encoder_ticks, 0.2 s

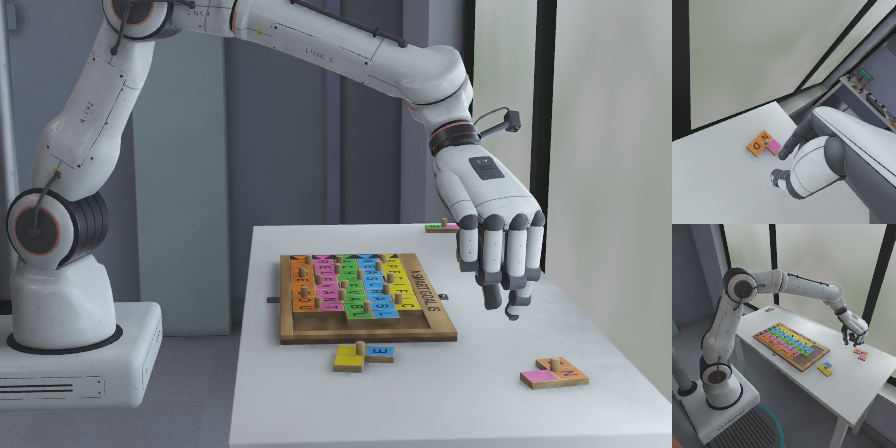R joints 18 20 90 -51 58 54, 663 -290 86, 2 1 -100, 37 -93 -1, 8, tips 21 46 177, 22 87 178, 9 62 105, -14 57 93, -30 55 84. Torso joints 304. Base. Camera 384 -1474 448, 6 97 -22, 100 -6 0
2258,2278,3071,1464,2707,2660,8,21,46,177,22,87,178,9,62,105,-14,57,93,-30,55,84,304,0,0,2048

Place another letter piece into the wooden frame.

2245,2401,2897,1378,2899,2739,8,22,46,177,22,87,178,8,62,105,-14,57,93,-30,55,84,304,0,0,2048
